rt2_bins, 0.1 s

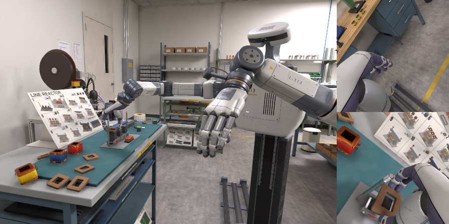R 527 -563 958, -1 -1 -100, 51 -86 0, 51, tips 15 14 125, 23 80 125, 6 80 125, -10 41 60, -21 41 54. L 645 73 1059, 0 0 -100, -100 0 0, 96, tips 15 12 123, 21 -106 124, 4 -106 125, -13 -107 122, -28 -104 102. Base. Camera 1085 316 1223, -73 -66 -18, -68 74 2

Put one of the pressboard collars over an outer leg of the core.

0 128 128 126 128 128 128 160 127 128 128 128 128 128 128 128 128 128 128 128 128 128 128 128 128 128 128 128 128 0 128 128 128 128 128 128 128 128 128 128 128 128 128 128 128 128 128 128
